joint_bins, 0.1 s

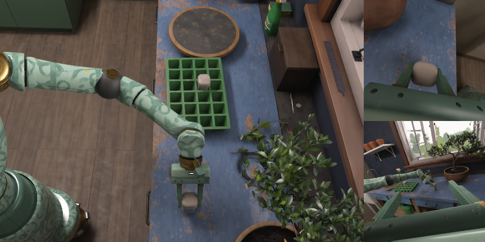R joints 43 29 -31 137 -133 59 -10, 399 3 1224, 36 93 -7, 93 -36 -2, 110. L joints 65 54 -62 49 -82 67 -86, 621 442 950, 51 -49 -71, -69 -72 1, 48. Torso joints 365. Camera 810 151 1995, -34 40 -85, 71 70 4

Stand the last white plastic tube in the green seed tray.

128 128 128 128 128 128 128 255 132 136 123 142 128 123 144 87 128
